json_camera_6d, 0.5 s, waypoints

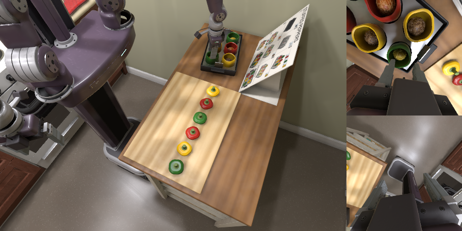R -386 87 588, 6 51 86, -96 25 -8, 94. L 204 -329 1039, 5 50 86, 9 86 -50, 46. Base. Camera 846, -6 -50 -86
{"right": {"position": [-0.386, 0.087, 0.588], "rotation": [0.260, 0.824, -0.503, -0.964, 0.253, -0.084], "gripper": 0.094}, "left": {"position": [0.204, -0.329, 1.039], "rotation": [0.994, -0.106, 0.000, 0.092, 0.858, -0.505], "gripper": 0.046}, "base": [0.000, 0.000, 0.000]}

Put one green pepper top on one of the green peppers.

{"right": {"position": [-0.386, 0.088, 0.587], "rotation": [0.260, 0.825, -0.502, -0.964, 0.254, -0.082], "gripper": 0.094}, "left": {"position": [0.139, -0.176, 0.934], "rotation": [0.993, -0.043, -0.108, -0.018, 0.860, -0.510], "gripper": 0.030}, "base": [0.000, 0.000, 0.000]}
